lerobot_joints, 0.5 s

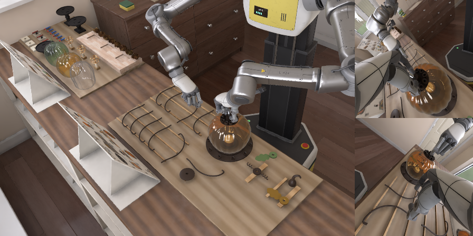R joints 34 54 -50 121 71 -57 -17, 520 -143 885, 0 2 -100, 21 98 2, 28, tips 15 20 122, 17 81 123, 7 47 80, -11 44 71. L joints 64 48 -66 106 102 -62 -46, 560 72 952, 0 2 -100, 31 95 2, 8, tips 17 -33 122, 19 -67 124, 7 -48 68, -11 -46 60. Torso joints 786. Base. Camera 1386 620 1903, -51 -51 -69, -63 77 -10
{"right_j1.pos": 34.1, "right_j2.pos": 53.7, "right_j3.pos": -50.1, "right_j4.pos": 120.9, "right_j5.pos": 70.8, "right_j6.pos": -56.7, "right_j7.pos": -17.2, "right_grip.pos": 27, "right_thumb_x.pos": 14.6, "right_thumb_y.pos": 19.7, "right_thumb_z.pos": 122.1, "right_index_x.pos": 17.0, "right_index_y.pos": 81.0, "right_index_z.pos": 123.4, "right_middle_x.pos": 6.8, "right_middle_y.pos": 47.0, "right_middle_z.pos": 80.1, "right_ring_x.pos": -11.1, "right_ring_y.pos": 43.6, "right_ring_z.pos": 71.2, "left_j1.pos": 63.8, "left_j2.pos": 48.0, "left_j3.pos": -66.2, "left_j4.pos": 106.4, "left_j5.pos": 101.9, "left_j6.pos": -62.2, "left_j7.pos": -45.5, "left_grip.pos": 8, "left_thumb_x.pos": 16.8, "left_thumb_y.pos": -33.1, "left_thumb_z.pos": 121.9, "left_index_x.pos": 19.0, "left_index_y.pos": -67.0, "left_index_z.pos": 123.6, "left_middle_x.pos": 7.2, "left_middle_y.pos": -48.5, "left_middle_z.pos": 67.6, "left_ring_x.pos": -10.7, "left_ring_y.pos": -46.2, "left_ring_z.pos": 60.1, "t1.pos": 785.6, "forward.pos": 0.0, "left.pos": 0.0, "turn_left.pos": 0.0}

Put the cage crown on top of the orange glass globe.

{"right_j1.pos": 35.1, "right_j2.pos": 53.2, "right_j3.pos": -49.5, "right_j4.pos": 121.4, "right_j5.pos": 69.6, "right_j6.pos": -57.6, "right_j7.pos": -13.6, "right_grip.pos": 20, "right_thumb_x.pos": 15.6, "right_thumb_y.pos": 25.7, "right_thumb_z.pos": 122.1, "right_index_x.pos": 17.0, "right_index_y.pos": 74.0, "right_index_z.pos": 123.4, "right_middle_x.pos": 6.8, "right_middle_y.pos": 47.0, "right_middle_z.pos": 79.9, "right_ring_x.pos": -11.1, "right_ring_y.pos": 43.8, "right_ring_z.pos": 70.6, "left_j1.pos": 63.6, "left_j2.pos": 47.9, "left_j3.pos": -66.3, "left_j4.pos": 106.2, "left_j5.pos": 101.6, "left_j6.pos": -62.1, "left_j7.pos": -45.7, "left_grip.pos": 0, "left_thumb_x.pos": 16.8, "left_thumb_y.pos": -32.0, "left_thumb_z.pos": 121.9, "left_index_x.pos": 19.0, "left_index_y.pos": -65.9, "left_index_z.pos": 123.5, "left_middle_x.pos": 7.2, "left_middle_y.pos": -48.3, "left_middle_z.pos": 68.2, "left_ring_x.pos": -10.7, "left_ring_y.pos": -45.4, "left_ring_z.pos": 60.7, "t1.pos": 785.5, "forward.pos": -0.2, "left.pos": -0.2, "turn_left.pos": 0.0}
